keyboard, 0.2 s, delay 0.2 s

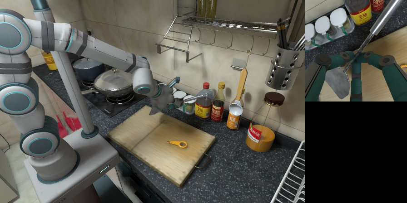R 59 560 748, 44 77 47, -2 53 -85, 4, tips 0 -15 179, 8 5 176, -8 5 176. Camera 1538, -5 58 81, 100 8 0

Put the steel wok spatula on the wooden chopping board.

> a20 f22 w9 e5 j9 x4 thumb 0 1 -1
